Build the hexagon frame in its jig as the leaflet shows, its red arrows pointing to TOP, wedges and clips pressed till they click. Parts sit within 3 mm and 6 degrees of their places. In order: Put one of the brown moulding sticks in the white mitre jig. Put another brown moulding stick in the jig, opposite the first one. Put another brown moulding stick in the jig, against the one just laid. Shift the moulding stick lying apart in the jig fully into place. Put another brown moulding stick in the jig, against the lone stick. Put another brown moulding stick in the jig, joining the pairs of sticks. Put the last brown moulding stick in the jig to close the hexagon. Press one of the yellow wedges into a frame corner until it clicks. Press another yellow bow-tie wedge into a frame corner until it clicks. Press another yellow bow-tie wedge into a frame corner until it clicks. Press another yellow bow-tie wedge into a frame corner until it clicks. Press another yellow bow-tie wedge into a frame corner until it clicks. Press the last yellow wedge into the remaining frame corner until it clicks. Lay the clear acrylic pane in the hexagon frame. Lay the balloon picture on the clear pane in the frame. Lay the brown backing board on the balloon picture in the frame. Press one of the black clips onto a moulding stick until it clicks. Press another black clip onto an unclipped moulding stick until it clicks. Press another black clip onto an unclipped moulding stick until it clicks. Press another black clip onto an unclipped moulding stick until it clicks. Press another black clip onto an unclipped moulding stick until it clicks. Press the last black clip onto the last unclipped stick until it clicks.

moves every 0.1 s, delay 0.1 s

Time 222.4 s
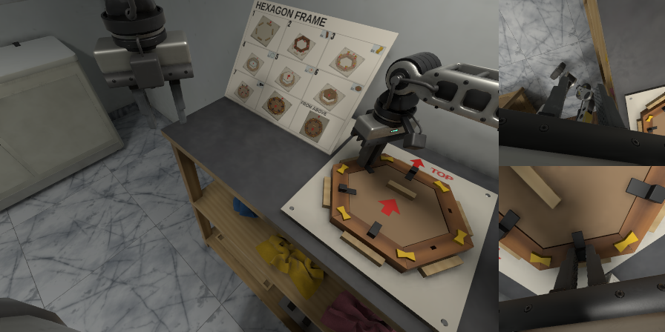C548 R573600345500600500404500473013e602534280 L470560332500600500597500526038e403512306

R500499500
hold
R500498500
R500495500
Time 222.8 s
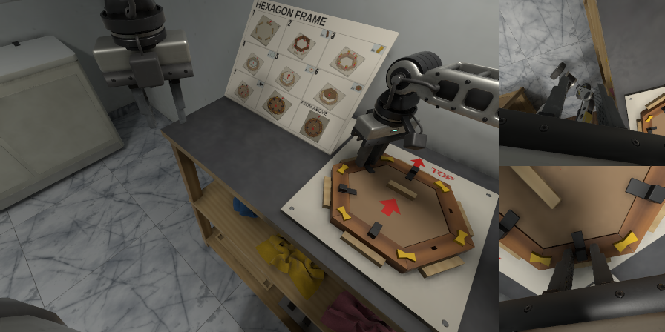C548 R573600344500600500404500473024e602534280 L470559332500600500597500526038e403512305

R501489500
R503484497
R506483491500499500506
R514489480500497500500
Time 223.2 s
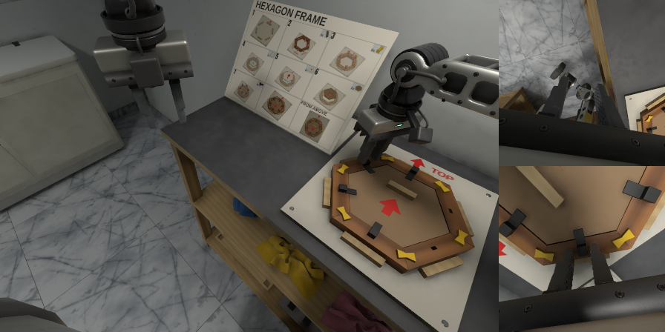C548 R573596344500600500404500473024e603532279 L470559332500600500597500526038e403512305

R523496469500495500500
R528500462500495500500
R530501458499495501500
R531501456499494501500
